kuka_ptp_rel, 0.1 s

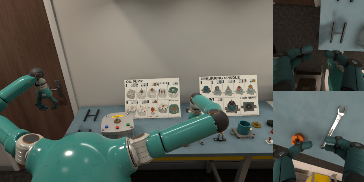R joints 86 108 -75 93 105 -76 67, 432 -549 63, 0 -2 -100, 48 -88 1, 28, tips 0 -23 129, 12 22 130, -12 22 130. L joints 104 92 -48 106 -70 111 -44, 439 335 251, 1 -1 -100, 0 -100 1, 26, tips 0 22 129, 12 -21 130, -12 -21 131. Torso joints 405. Base. Camera -464 -270 828, 89 6 -46, 4 -100 -6

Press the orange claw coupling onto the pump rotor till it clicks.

R: PTP_REL {A1 -0.25, A2 1.92, A3 0.39, A4 4.01, A5 0.06, A6 0.65, A7 -3.95}
R: GRIP(28.6)
